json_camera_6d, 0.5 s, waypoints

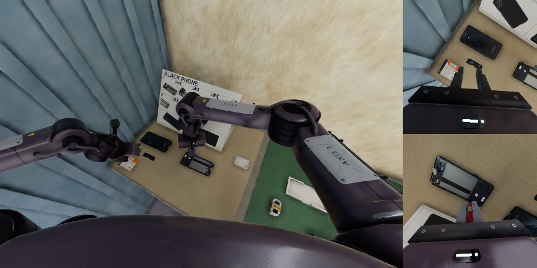R -41 83 689, 0 59 81, -99 10 -8, 10. L -287 71 617, 0 16 99, 100 0 0, 30. Base. Head 5 54. Camera 1513, 0 -59 -81
{"right": {"position": [-0.041, 0.083, 0.689], "rotation": [0.125, 0.802, -0.584, -0.992, 0.098, -0.077], "gripper": 0.010}, "left": {"position": [-0.287, 0.071, 0.617], "rotation": [0.005, -0.988, 0.156, 1.000, 0.005, 0.001], "gripper": 0.030}, "base": [0.000, 0.000, 0.000], "head": [0.089, 0.942]}

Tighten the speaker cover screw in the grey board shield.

{"right": {"position": [-0.041, 0.081, 0.687], "rotation": [0.496, 0.705, -0.507, -0.868, 0.401, -0.292], "gripper": 0.000}, "left": {"position": [-0.288, 0.071, 0.618], "rotation": [0.005, -0.988, 0.157, 1.000, 0.005, 0.001], "gripper": 0.030}, "base": [0.000, 0.000, 0.000], "head": [0.091, 0.943]}
